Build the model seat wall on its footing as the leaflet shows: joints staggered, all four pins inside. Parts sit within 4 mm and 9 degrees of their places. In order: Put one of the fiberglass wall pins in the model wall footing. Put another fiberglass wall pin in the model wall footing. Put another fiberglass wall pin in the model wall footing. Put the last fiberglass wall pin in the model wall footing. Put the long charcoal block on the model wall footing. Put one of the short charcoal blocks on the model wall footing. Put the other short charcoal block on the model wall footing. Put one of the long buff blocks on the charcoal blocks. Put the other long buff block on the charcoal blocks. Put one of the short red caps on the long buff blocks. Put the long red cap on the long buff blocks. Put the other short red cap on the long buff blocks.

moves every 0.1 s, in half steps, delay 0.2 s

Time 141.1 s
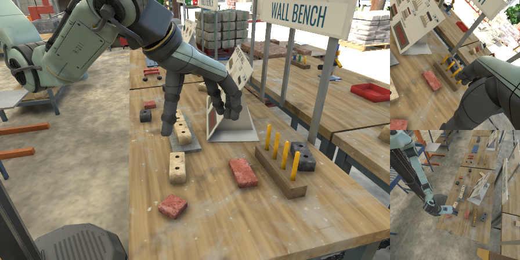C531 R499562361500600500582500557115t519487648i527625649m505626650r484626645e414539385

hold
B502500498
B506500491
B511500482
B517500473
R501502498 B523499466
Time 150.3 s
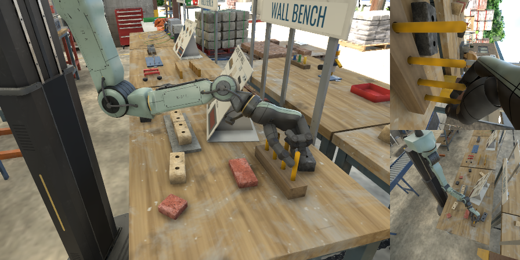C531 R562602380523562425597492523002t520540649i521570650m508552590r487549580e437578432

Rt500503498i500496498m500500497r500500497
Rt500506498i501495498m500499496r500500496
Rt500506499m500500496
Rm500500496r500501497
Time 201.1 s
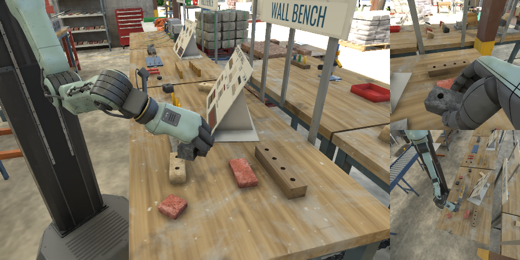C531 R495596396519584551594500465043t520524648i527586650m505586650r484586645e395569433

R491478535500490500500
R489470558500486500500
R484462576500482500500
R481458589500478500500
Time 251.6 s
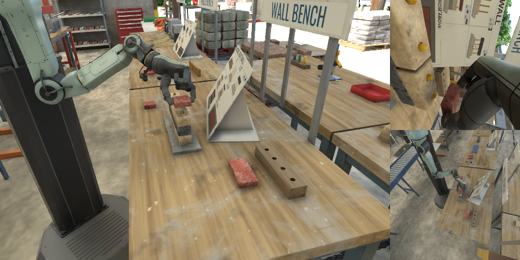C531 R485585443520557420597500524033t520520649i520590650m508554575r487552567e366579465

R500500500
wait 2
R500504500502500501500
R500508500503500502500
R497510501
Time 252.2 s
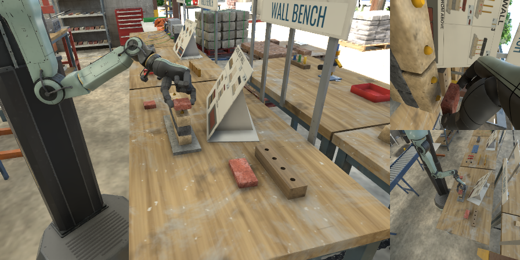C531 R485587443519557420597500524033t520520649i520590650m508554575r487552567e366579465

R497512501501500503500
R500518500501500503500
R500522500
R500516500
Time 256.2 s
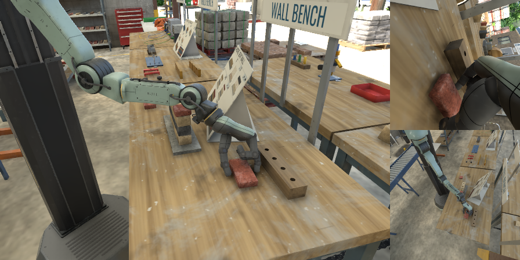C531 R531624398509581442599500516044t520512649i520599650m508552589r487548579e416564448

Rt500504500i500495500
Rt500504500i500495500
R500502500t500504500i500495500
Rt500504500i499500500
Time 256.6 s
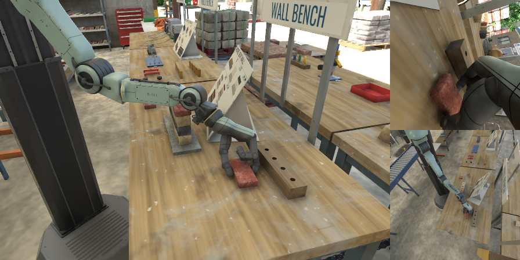C531 R531624398509581442599500516036t520517649i520593650m508552589r487548579e416564448

Ri500496500
Rt501512498i502487498m500500497r500500497
R500500500t502521497i503478496m500500496r500500496
R500496500t502522496i503477495m500500496
R501480498t502524496i503476495m500500496r500500497
R506462495500502500500m500500496r500500497
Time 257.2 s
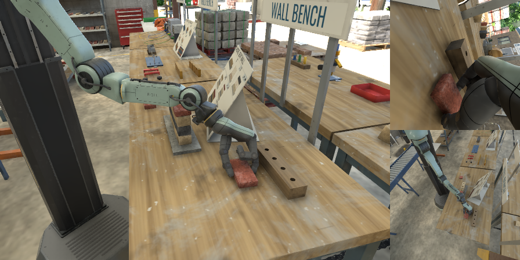C531 R531624398509581442599500516032t520520649i520590650m508552586r487548576e416564448

R518446488500508500500m500500496r500500497
R523440487500512500500m500500496r500501497
R508444503500510500500
R484452523500506500500m500501497r500501497
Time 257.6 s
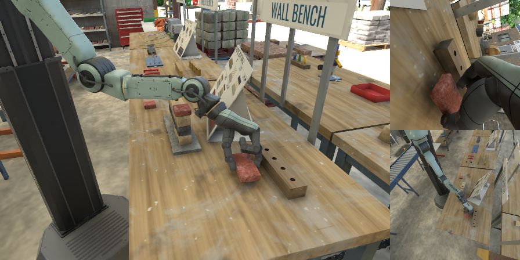C531 R534616396507581442599500513032t520520649i520590650m508552580r487549572e417563448

R461454546
R448446559498502499500t500524495m500501498r500501498
R441444564
R442444567499502502500m500501499r500502498
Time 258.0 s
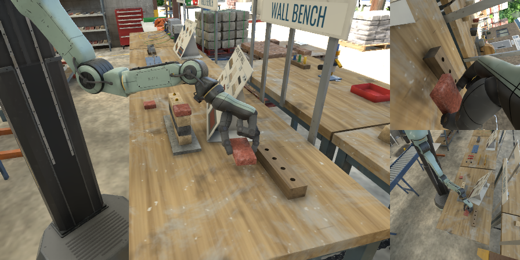C531 R529605402505581442600500509032t520520649i520590650m508553577r487550569e415564450

R442444567499504502500
R442444567
R440446570501500503500
R440448573501498503500
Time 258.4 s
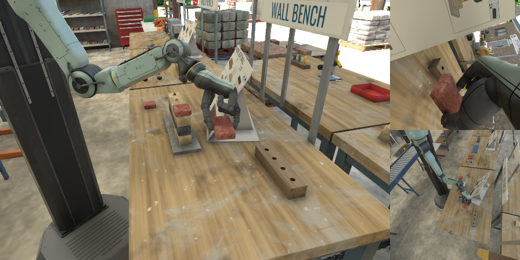C531 R516593417505581441600499507033t520520649i520590650m508554576r487552567e404571457

R442454577501490503500
R443462582499482502500
R444472585500478500500
R442482584502478501500
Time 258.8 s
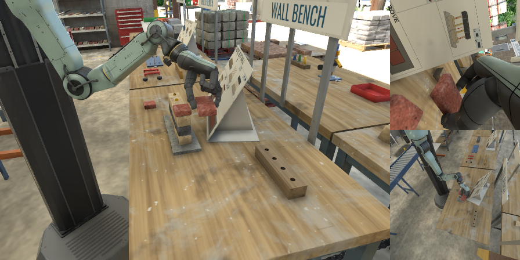C531 R504583433508581442599500513033t520520649i520590650m508554576r487552567e396574463

R444492578501486503500
R444502571501492503500
R445512566502498501500
R447516560500504500500
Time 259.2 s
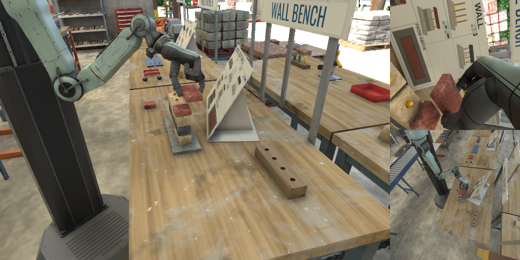C531 R492580451515581443597500525033t520520649i520590650m508554576r487552567e384577466

R456514547
R469510535501502503500
R485504519502502501500
hold
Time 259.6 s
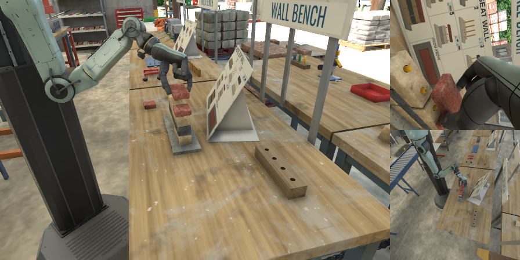C531 R481583463515581443597500524033t520520649i520590650m508554576r487552567e374579467

R500500500
hold
hold
hold
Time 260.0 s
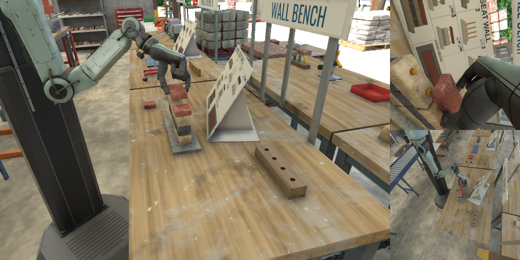C531 R480583464514581443597500523033t520520649i520590650m508554576r487552567e373579467

R499504502
R499510502501502503500
R499512502
R501510503
R499514502
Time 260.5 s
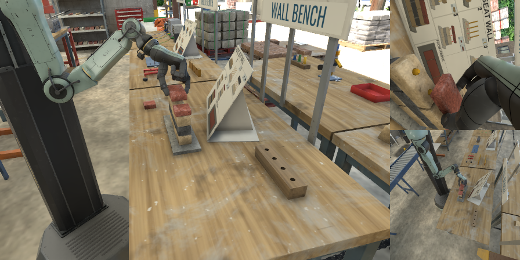C531 R480585464512581443597501522033t520520649i520590650m508554576r487552567e373579467

R499516502
R499518502
R500518500
R498518499500498500500
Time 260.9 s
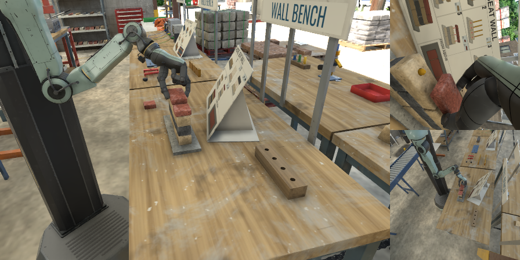C531 R480588465512581443597501522033t520520649i520590650m508554576r487552567e371579467

R498516499
R498508499
hold
hold
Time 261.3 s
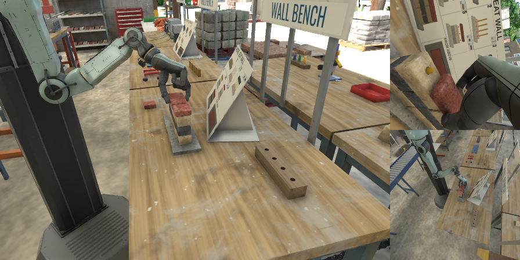C531 R480592465513581443597501523033t520520649i520590650m508554576r487552567e369579466

hold
R500502500t500512498i501488498
Rt500501500i500500501
Rt500499500i500501500
R500498500
R500480500
R499460502500498500500t501500500i501500500
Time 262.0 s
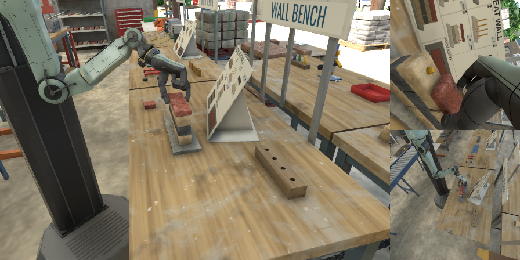C531 R480593465513581443597501523035t519518649i519592650m508554576r487552567e369579466

R493452510500492500500t500496500i500504500
R485458519497486501500t500493500i500508500m500499506r500498505
R476478532496478499500t500491500i500510500m500498509r500496508
R468496543497470498500i500508500m500498509r500498509
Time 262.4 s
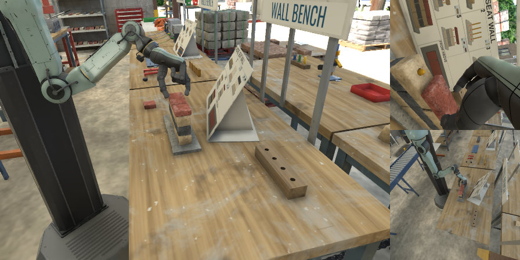C531 R479586466515582444597501526037t520517649i520593650m508554576r487552567e371579467

R463506547497464498500m500500507r500499507
R462508549497462498500
R462512549497464498500m500501503r500500502
R462514549497464498500r500500501
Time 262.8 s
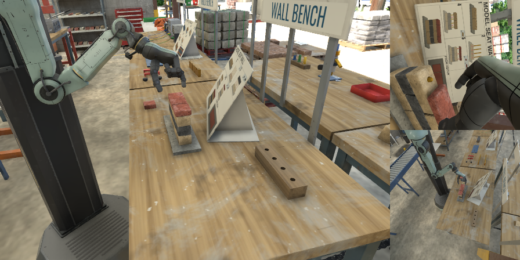C531 R473583474528579446589501546050t520509649i519603650m508552586r487549577e363579465

R463516550497462498500m500500501r500500501
R462518549498462496500
R462522549498462496500
R463524547498462496500
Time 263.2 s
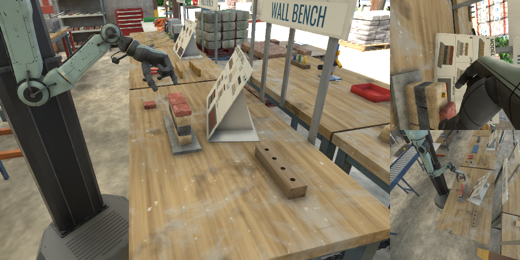C531 R466586486544577453572501569051t520508649i519604650m508553589r487548579e351578460

R463526547498462496500
R463528547499462497500
R464532548501462496500
R466534547501462496500
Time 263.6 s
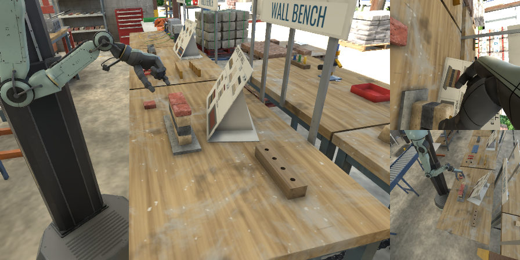C531 R458590497558574466550501587051t520508649i519604650m508553589r487548580e341576454

R464536546501462496500
R464538546501464496500
R467540545501464496500
R468542543501464496500
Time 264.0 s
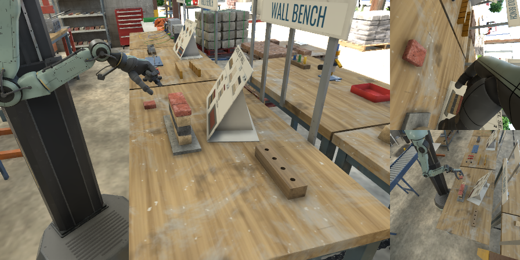C531 R451597508568572484523500597051t520508649i519604650m508553589r487548580e334574450

R469542545501466496500
R471542543501466496500
R470542540502466497500
R471542538502468497500
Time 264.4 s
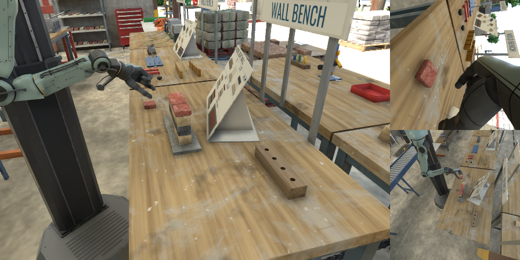C531 R444606519573569502497500600051t520508649i519604650m508553589r487548580e331572447

R479534531501474498500
R486522520501482498500
R493512510
R498504503502498501500
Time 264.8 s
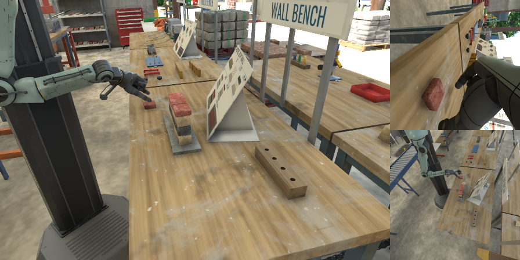C531 R438614528573566519474500597051t520508649i519604650m508553589r487548580e332572447

hold
hold
hold
hold
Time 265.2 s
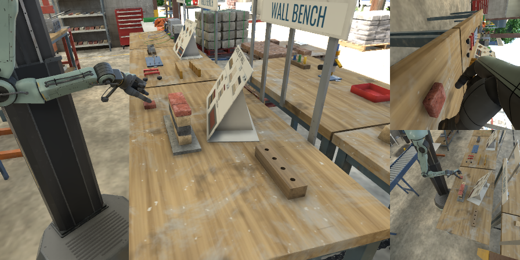C531 R437615529572566522471500596051t520508649i519604650m508553589r487548580e332573448

R504520501
R507538500498498499500t500502500i500499500
R504542501t500505500i500495500
R500538500
R500522500t500505500i500495500
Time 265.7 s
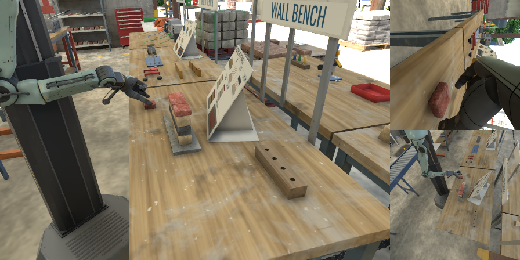C531 R437619530572566522470500596051t520508649i519604650m508553589r487548580e333573448

Rt500504500i500495500
R500500500t500504500i500495500
Rt500504500i500495500
Rt500504500i500495500
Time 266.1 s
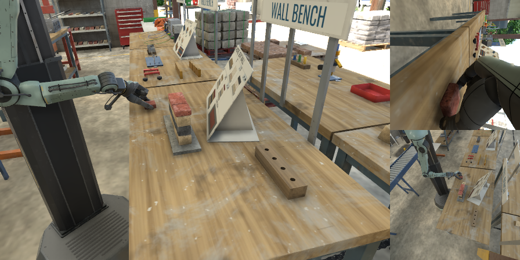C531 R438625530572566522470500595041t520514649i519597650m508553589r487548580e334573449

Rt500504500i500495500
Rt500504500i500499500
Ri501495499
Rt501513498i502486498m500500497r500500497
Rt501521496i502478496m500500496r500500496
